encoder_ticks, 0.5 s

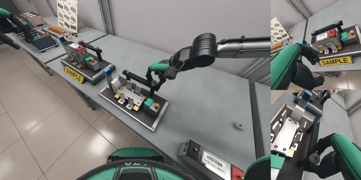R joints 130 57 -123 131 78 -43 36, 423 -89 120, 1 0 -100, 73 68 0, 21, tips 12 29 124, 24 65 125, 6 66 124, -10 42 56, -22 42 51. L joints 74 82 -37 97 88 -83 3, 494 436 274, -1 0 -100, -98 17 1, 36, tips 15 -21 124, 24 -72 125, 7 -72 126, -10 -40 66, -22 -39 59. Torso joints 240. Base. Head 0 45. Camera 137 -1 434, 61 0 -79, 0 -100 0
3533,2701,647,3542,2939,1557,2461,21,12,29,124,24,65,125,6,66,124,-10,42,56,-22,42,51,2889,2978,1627,3151,3048,1101,2084,36,15,-21,124,24,-72,125,7,-72,126,-10,-40,66,-22,-39,59,240,0,0,2048,2049,2557

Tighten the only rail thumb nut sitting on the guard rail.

3453,2506,764,3549,2787,1110,3247,7,21,44,120,23,57,123,5,59,122,-11,42,56,-22,42,51,2887,2980,1627,3150,3049,1103,2083,37,16,-21,124,24,-72,125,7,-73,126,-10,-40,66,-21,-39,59,241,0,0,2048,2049,2557
